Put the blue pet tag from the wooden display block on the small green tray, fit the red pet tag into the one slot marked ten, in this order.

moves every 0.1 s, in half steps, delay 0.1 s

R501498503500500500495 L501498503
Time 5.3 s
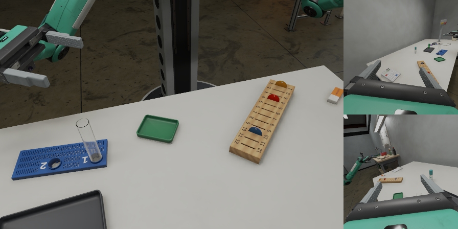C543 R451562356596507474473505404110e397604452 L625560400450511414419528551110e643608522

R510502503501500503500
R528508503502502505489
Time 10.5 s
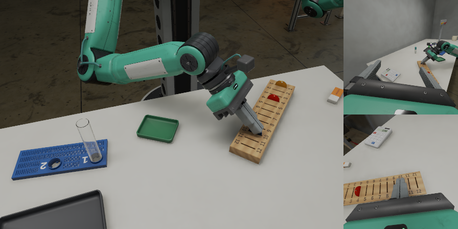C543 R546610353561569461446500416000e442609421 L626560400450511414419528551110e643608522

R485448503497500501500
R457450505494498508500
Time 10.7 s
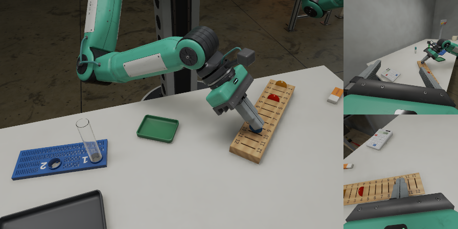C543 R546604353561568461446500416000e441607419 L626560400450511414419528551110e643608522

R426460509493498514500
R401478512490498520500
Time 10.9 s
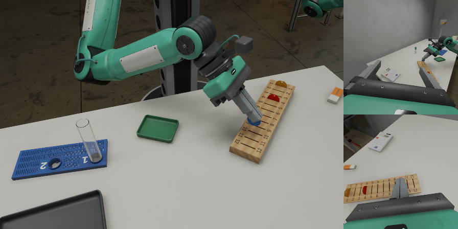C543 R540599354559570459447496415000e435604418 L626560400449511414419528551110e643608522

R393496515487498520500
R391506515487498520500e411480528
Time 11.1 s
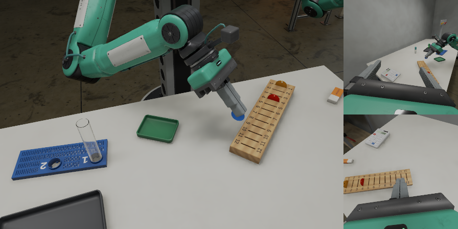C543 R533598354555572457447491416000e431603418 L626560400449511414419528551110e643608522

R389508514489500521500e411478533
R389506514489500521500
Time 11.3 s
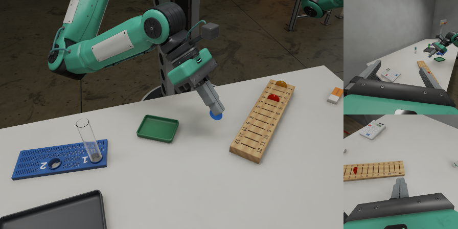C543 R518599356549574453449481416000e416600423 L625560400449511414419528551110e643608522

R392506514489498521500
R401510514490498520500
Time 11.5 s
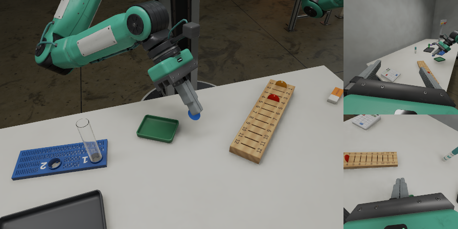C543 R506599358543575450451473417000e406595427 L625560400449511414419528551110e643608522

R413516511489500517500
R437530508494500512500
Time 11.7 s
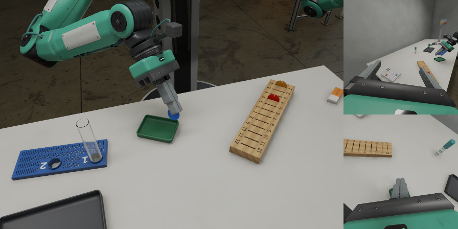C543 R499600359540576448453468417000e401593429 L625560400449511414419528551110e643608522

R461538505496500507500
R480540503498500504500
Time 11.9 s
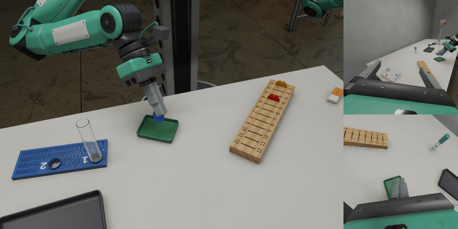C543 R491603359536576446455463419000e395590433 L625560400449511414419528551110e643608522

R492534503
R498520504
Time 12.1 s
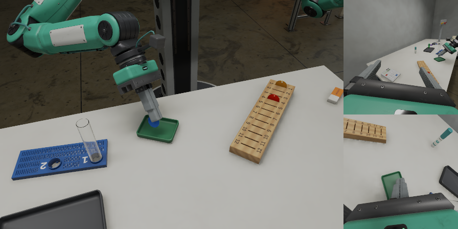C543 R489608360535576445456462419000e392590436 L625560400450511414419528551110e643608522

hold
hold
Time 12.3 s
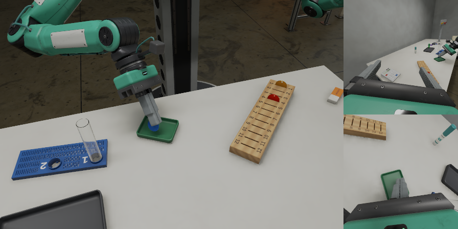C543 R489610360535576445456462419000e392590437 L625560400449511414419528551110e643608522

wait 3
R502498501
hold
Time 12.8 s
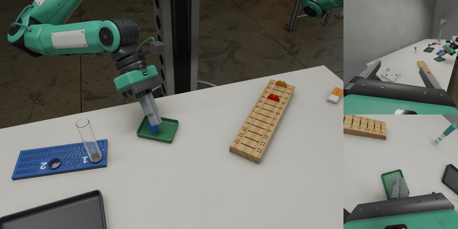C543 R489610360535576445456462419000e393590437 L625560400450511414419528551110e643608522

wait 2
R501500503
R503504504
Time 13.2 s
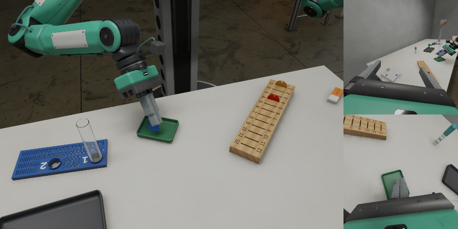C543 R489610360535576445456462419000e393591437 L625560400450511414419528551110e643608522

R504508502
R504508502
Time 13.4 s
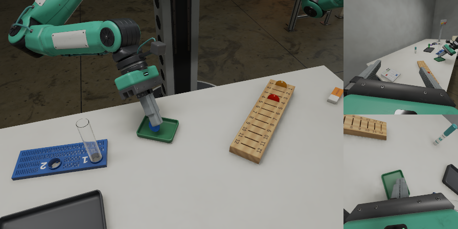C543 R489611360535576445456462419000e393591437 L625560400450511414419528551110e643608522

R502508501
R499508502
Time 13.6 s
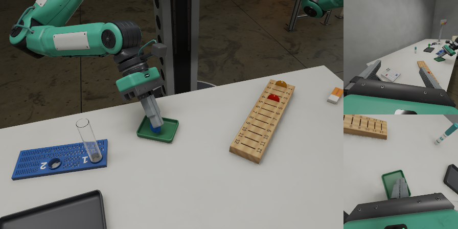C543 R490612360535576445456462419000e394592437 L625560400450511414419528551110e643608522

R499508502
R499506502
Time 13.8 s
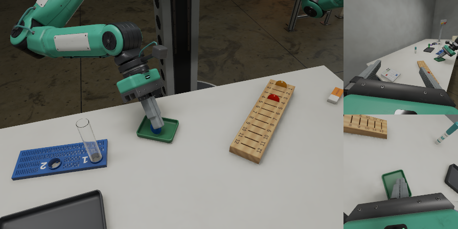C543 R490613360535576445456462419000e393592437 L625560400450511414419528551110e643608522

R499498502
hold
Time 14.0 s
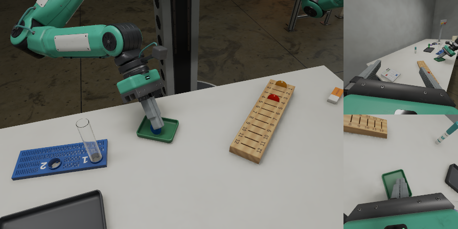C543 R490613360535576445456462419000e393592437 L625560400450511414419528551110e643608522

hold
hold
